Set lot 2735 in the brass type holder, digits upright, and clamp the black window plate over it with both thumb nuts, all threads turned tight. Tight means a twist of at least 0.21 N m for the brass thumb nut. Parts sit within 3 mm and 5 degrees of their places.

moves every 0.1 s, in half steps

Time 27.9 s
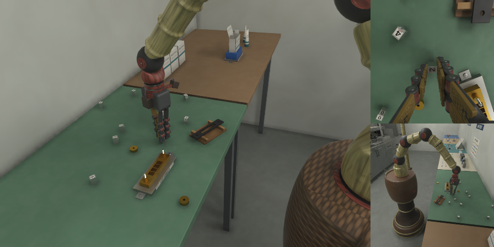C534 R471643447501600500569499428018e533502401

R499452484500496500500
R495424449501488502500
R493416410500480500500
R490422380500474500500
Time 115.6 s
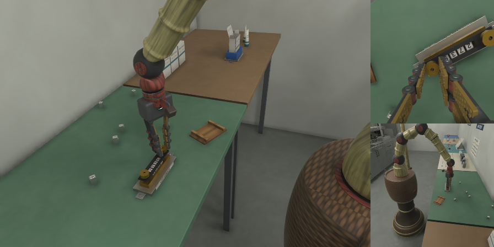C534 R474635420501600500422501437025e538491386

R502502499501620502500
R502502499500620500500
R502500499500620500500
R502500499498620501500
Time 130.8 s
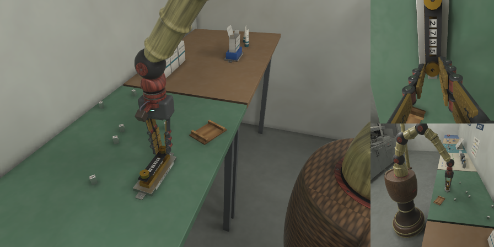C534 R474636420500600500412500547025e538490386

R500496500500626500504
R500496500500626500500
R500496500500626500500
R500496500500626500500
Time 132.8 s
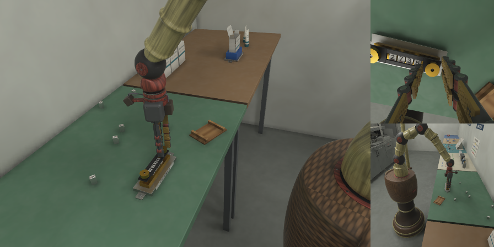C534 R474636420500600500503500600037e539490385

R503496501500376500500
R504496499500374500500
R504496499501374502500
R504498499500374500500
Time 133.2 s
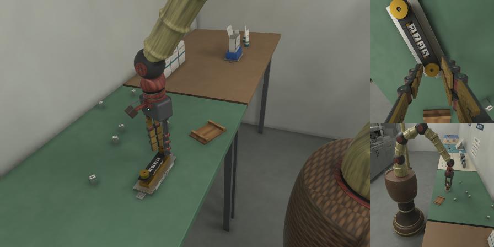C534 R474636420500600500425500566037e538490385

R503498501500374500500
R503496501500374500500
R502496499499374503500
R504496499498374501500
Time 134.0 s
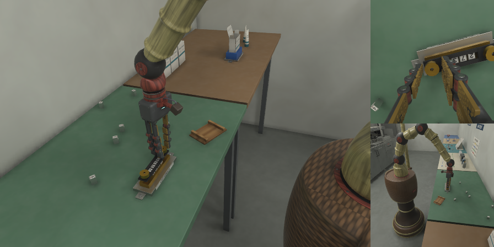C534 R474636420500600500441500419037e538490386

R502496499501374502500
R503498501500374500500
R503498501502374499500
R502496499501374502500
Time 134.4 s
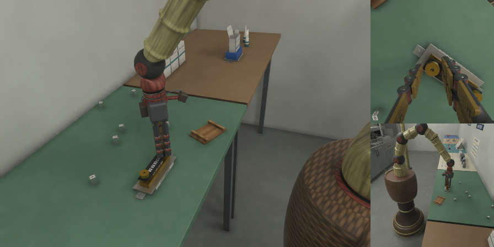C534 R474636420501600500536500407037e538490386

R502496499501376502500
R504496499501376502500
R504496499501374502500
R502496499500374500500
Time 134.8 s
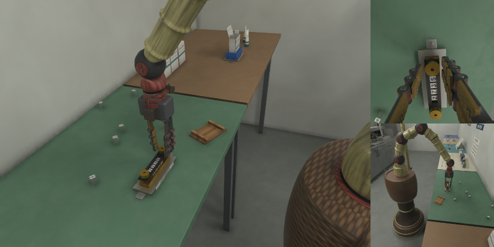C534 R474636420500600500595500468037e539490385

R503496501500374500500
R502498499501374502500
R502496499501374502500
R504496499501400502484
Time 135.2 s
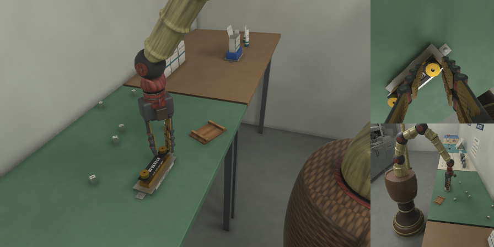C534 R474636420500600500585500553037e539490385

R503496501500448500500
R504496501500484500500
hold
hold
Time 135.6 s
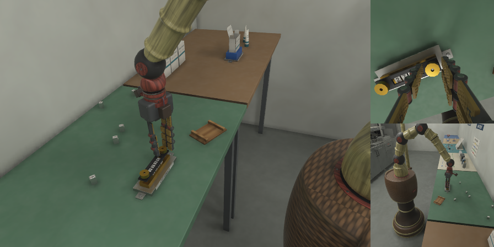C534 R474636420500600500570500572034e539490385

hold
hold
hold
hold
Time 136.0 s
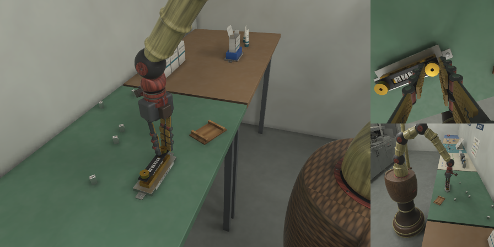C534 R474636420500600500570500571026e539490385

R502498499500500500493
R502498499500528500500
R502498499500574500500
R502498499500610500500
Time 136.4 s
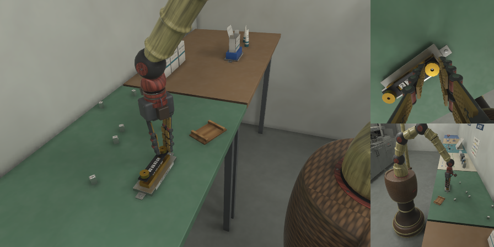C534 R474636420500600500589500545025e539490385

R502498499500624500500
R502498499500626500500
R502498499500626500500
R502498499500626500500
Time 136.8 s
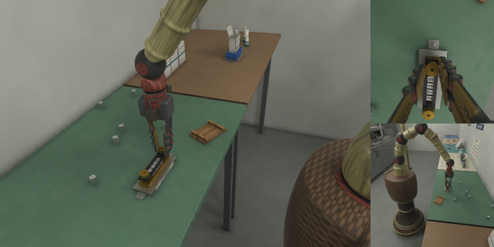C534 R474636420500600501592500460025e539490385

R502498499498628501500
R502498499498628501500
R502498499498626501500
R502498499497626499500
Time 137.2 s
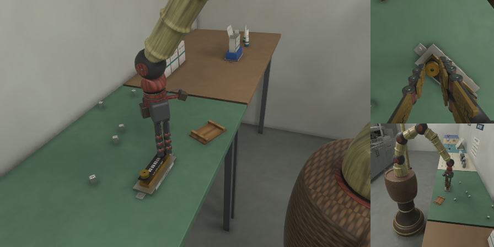C534 R474636420500600501527501404025e539490385

R500498500497626499500
R500498500498626501500
R502498499500626500500
R502498499500626500500
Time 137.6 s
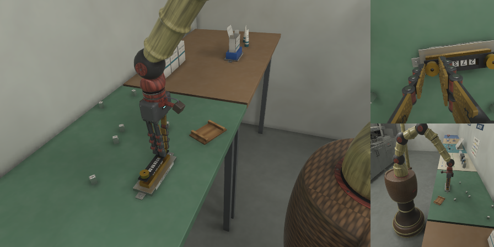C534 R474636420501600500442500418025e538490386

R502498499500626500500
R502498499500626500500
R502498499500628500500
R502498499500628500500
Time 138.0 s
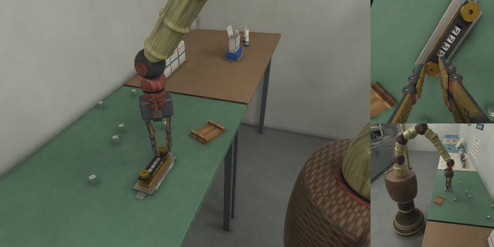C534 R474636420500600500400500493025e538490386

R502498499500626500500
R502498499500626500500
R502498499500626500500
R502498499499626498500
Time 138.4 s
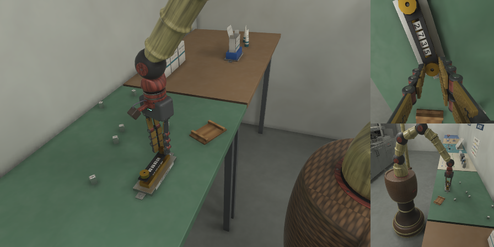C534 R474636420500600500432500573025e538490385

R502498499499626498500
R502498499498626501500
R502498499498626501500
R502498499500600500500
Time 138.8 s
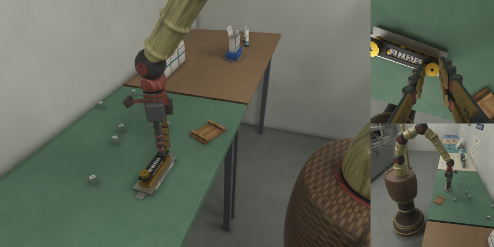C534 R474636420500600500512500599025e538490386

R502498499500552500500
R502498499500516500500
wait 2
R502498499500500500512
hold
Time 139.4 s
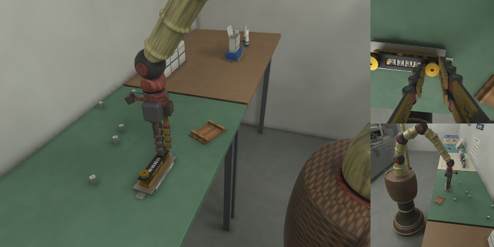C534 R474636420500600500526500597025e538490386

hold
hold
hold
hold
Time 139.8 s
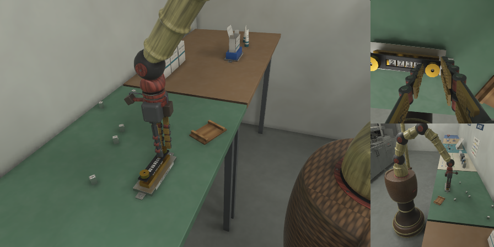C534 R474636420500600500526500597037e538490386

hold
hold
R504496501501474502500
R502496499501430502500
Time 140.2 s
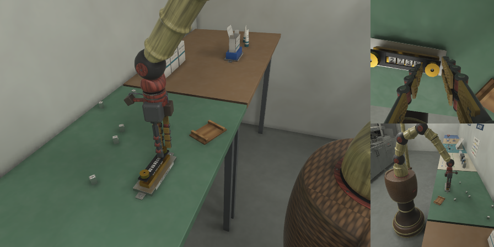C534 R474636420500600500514500599037e538490385

R502496499500396500500
R502496499500382500500
R504496501500380500500
R504496501500380500500
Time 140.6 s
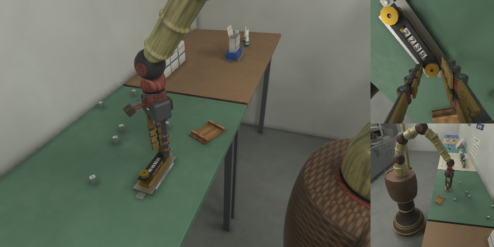C534 R474636420500600500437500578037e538490385

R504496499500382500500
R502498499498382501500
R502496499498382501500
R503496501501380502500
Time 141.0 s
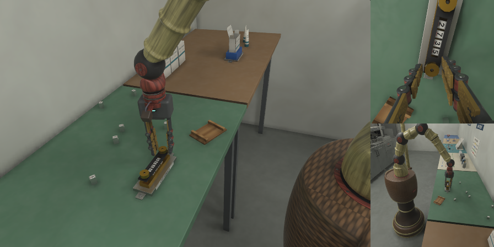C534 R474636420501600499400501506037e538491386

R503496501501406502475
R504496499500450500500
hold
hold
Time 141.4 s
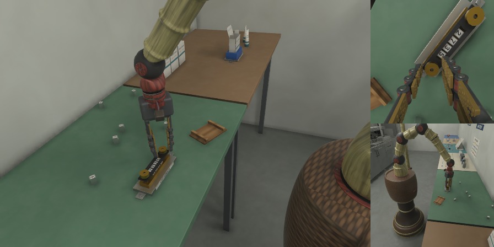C534 R474636420501600500404500473037e538490386

hold
hold
hold
hold
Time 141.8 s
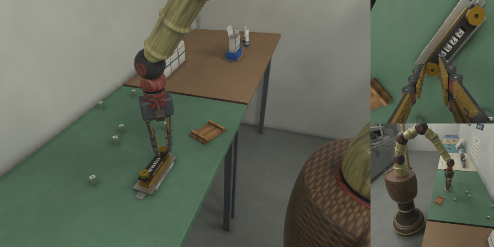C534 R474636420501600500404501473026e538490386

hold
hold
R500496500501524502500
R500496500501566502500
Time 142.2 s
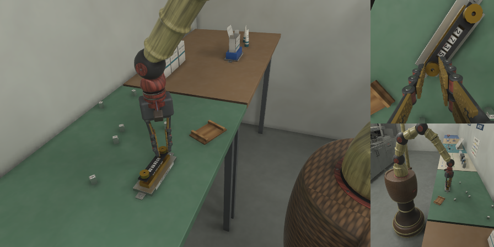C534 R474636420501600500402501478025e538490386

R500496500500600500500
R500496500500612500500
R500496500500614500500
R500496500501616502500
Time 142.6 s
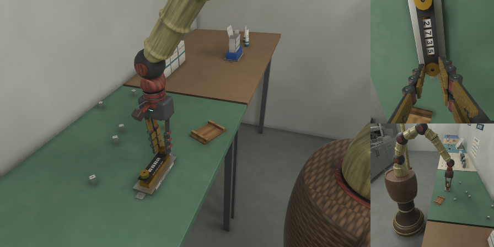C534 R474636420501600500417501556026e538491386

R500496500501616502500
R500496500500616500500
R503496501500616500500
R504496501500614500500
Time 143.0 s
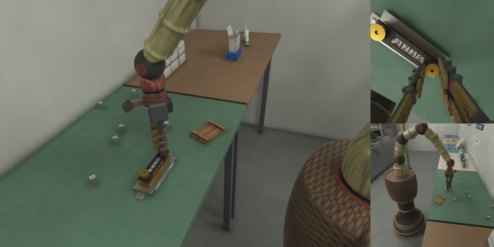C534 R474636420500600500473500596025e538490386

R504496501500592500500
R504496499500550500500
R504496499500518500500
hold
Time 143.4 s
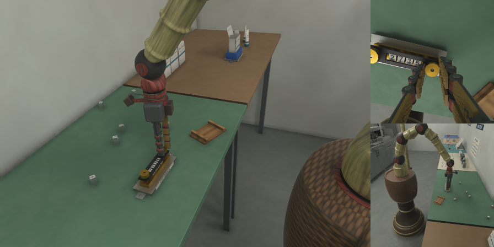C534 R474636420500600500514500599026e538490386

hold
R502496499500500500512
hold
hold
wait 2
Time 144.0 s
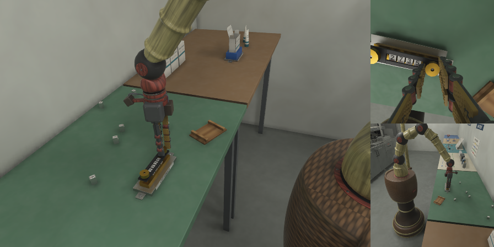C534 R474636420500600500515500599027e538490386

hold
hold
hold
R503492501
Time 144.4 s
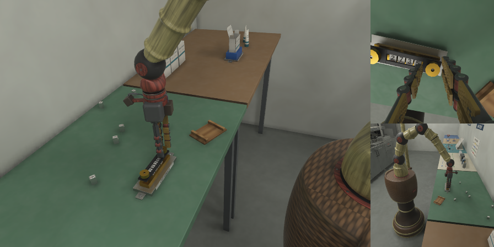C534 R474636420500600500515500599038e538490386

R503484501
R500474494500488500500
R496468480500466500503
R486470462500436500500
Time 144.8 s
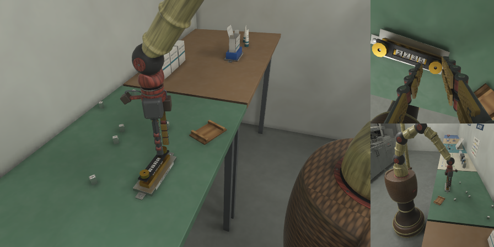C534 R473631418500600500499500600038e540488384

R479480446501408502500
R473490435500390500500
R472496431500382500500
R471498434498382501500
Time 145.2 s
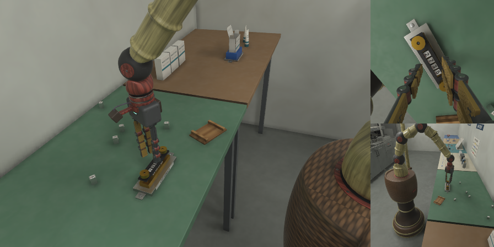C534 R467630404500600501430500571038e538487377

R473500435498384501500
R479506446498402501500
R487516460499430503500
R495524478499460503500
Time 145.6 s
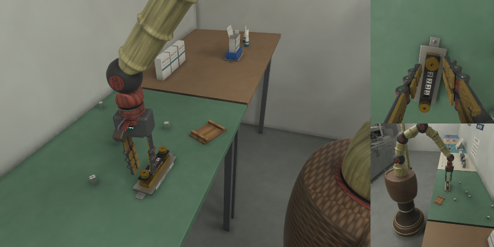C534 R463633394500600500402500517041e534489373

R500522494
R502514499500498500471
hold
R502498499
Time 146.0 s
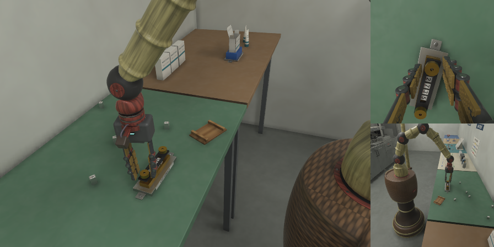C534 R462636394500600500401500514041e532491373

hold
hold
hold
hold
hold
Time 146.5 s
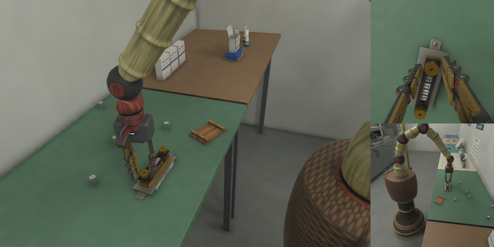C534 R462636394500600500401500514037e532491373

hold
hold
hold
hold
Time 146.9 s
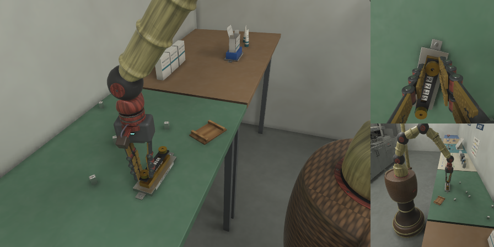C534 R463636394501600500401501514026e532491373

hold
hold
hold
hold
R500496500500532500500
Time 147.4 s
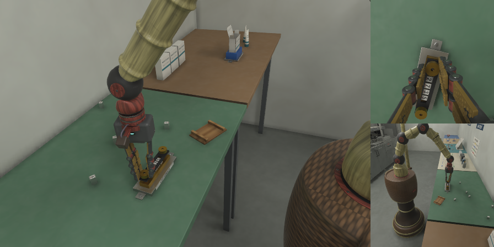C534 R463636394501600500401501515025e532491373

R500496500500566500500
R501496502501586502500
R503496503501588502500
R503496501501588502500
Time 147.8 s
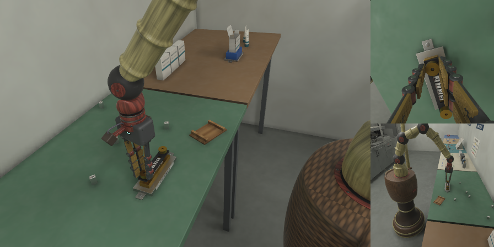C534 R463636394500600500425500566026e533491373

R500496500500582500500
R500496500500554500500
R501496502500524500500
hold
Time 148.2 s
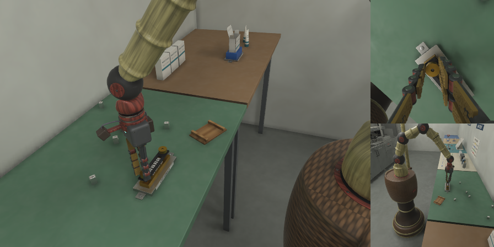C534 R462636394500600500449501586025e532491373

hold
R503496501501502502513
hold
hold
hold
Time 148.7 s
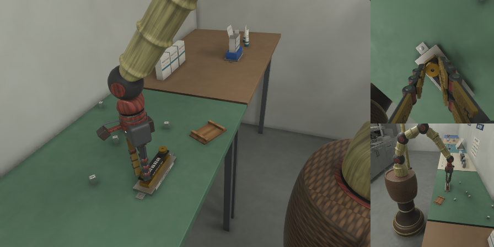C534 R462636394500600500449500586025e533491373

hold
hold
hold
hold
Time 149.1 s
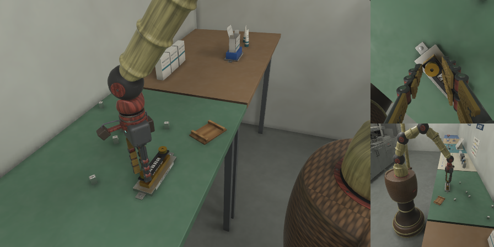C534 R462636394500600500449500586038e533490373

R504494501
R503488501
R504476501500498500540
R510450497501498504540
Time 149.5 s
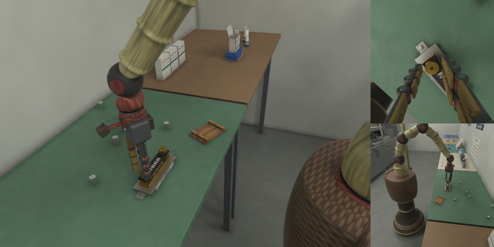C534 R463633394500600500449500586038e534489373

R517424495504496511540
R531404490508490525540
R546396488513486534540
R554396485516484537540
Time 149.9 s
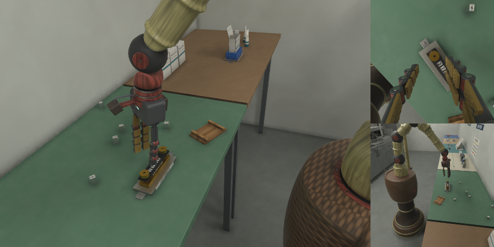C534 R468617392484599505445487582052e552476367

R552398486516484539540
R548404487516484537540
R546412488517486534540
R535436491514490525540
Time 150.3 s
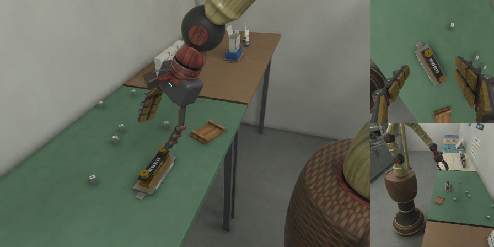C534 R479596389455588514443460572092e582466358

R523462493509494514540
R510486497502498506536
hold
R503498501
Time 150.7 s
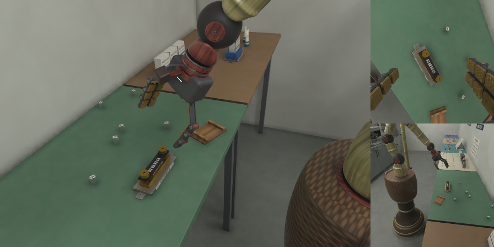C534 R480593388451586515444456570127e590465356

hold
hold
hold
hold
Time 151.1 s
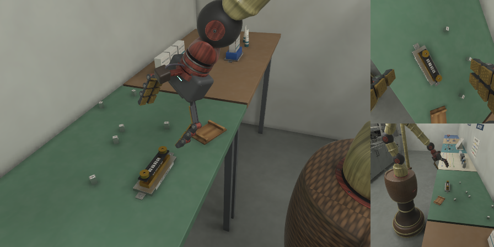C534 R480593388451586515444456570132e590465355

hold
hold
hold
hold
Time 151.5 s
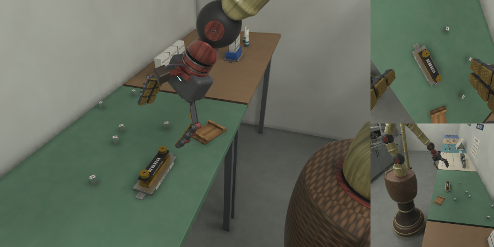C534 R480593388451586515444456570132e590465355

hold
hold
hold
hold
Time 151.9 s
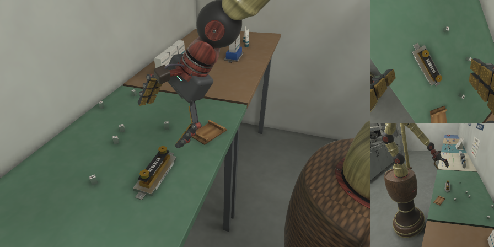C534 R480593388451586515444456570132e590465355

done
